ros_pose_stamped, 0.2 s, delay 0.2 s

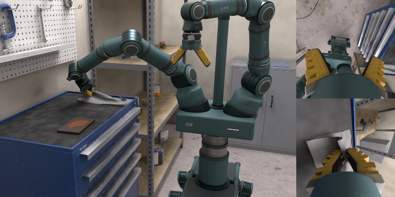R 160 -686 158, -69 -3 -72, -72 -3 69, 1. L 459 -74 393, 0 0 -100, 0 -100 0, 87. Camera 1574 128 604, -91 -30 -29, -32 95 0
right_pose: {position: {x: 0.1596, y: -0.6862, z: 0.1581}, orientation: {x: 0.670, y: -0.641, z: -0.258, w: 0.269}}
right_gripper: {position: 0.0008}
left_pose: {position: {x: 0.4594, y: -0.0738, z: 0.3933}, orientation: {x: 1.000, y: 0.000, z: 0.000, w: 0.000}}
left_gripper: {position: 0.0870}

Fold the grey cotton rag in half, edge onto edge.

right_pose: {position: {x: 0.1483, y: -0.6868, z: 0.1585}, orientation: {x: 0.655, y: -0.627, z: -0.291, w: 0.306}}
left_pose: {position: {x: 0.4591, y: -0.0736, z: 0.3934}, orientation: {x: 1.000, y: 0.000, z: 0.000, w: 0.000}}
